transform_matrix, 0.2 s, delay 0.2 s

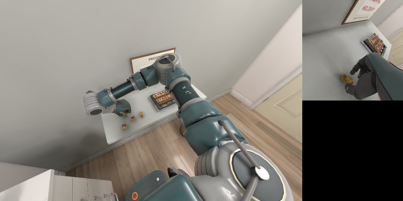R 486 -61 878, 0 -1 -100, 29 -96 1, 13, tips 15 28 124, 15 67 125, 6 44 74, -10 40 66, -21 39 60. Camera 121 -40 1382, 56 -31 -77, -49 -87 0
matrix: 0.956 0.294 0.003 0.486 0.294 -0.956 -0.006 -0.061 0.001 0.007 -1.000 0.878; gripper: 0.013; thumb: 0.015 0.028 0.124; index: 0.015 0.067 0.125; middle: 0.006 0.044 0.074; ring: -0.010 0.040 0.066; little: -0.021 0.039 0.060

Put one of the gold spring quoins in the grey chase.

matrix: 0.955 0.297 0.009 0.487 0.297 -0.955 -0.010 -0.061 0.005 0.012 -1.000 0.874; gripper: 0.005; thumb: 0.015 0.032 0.123; index: 0.015 0.062 0.125; middle: 0.006 0.044 0.073; ring: -0.010 0.040 0.064; little: -0.021 0.039 0.059
